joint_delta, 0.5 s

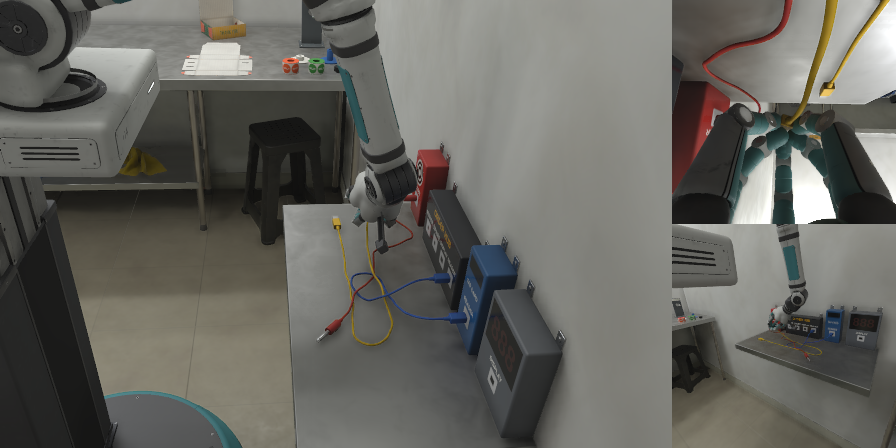R joints -1 63 98 -105 -50 -14, 561 199 878, 0 74 -67, -62 53 59, 8, tips 0 -17 145, 17 3 144, 6 8 141, -6 7 141, -1 -3 137. Torso joints 825. Camera 398 -819 1511, 8 83 -55, 100 -6 4

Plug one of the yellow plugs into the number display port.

R627441593612536429492t500513493i481495490m493491492r507491492l503504498
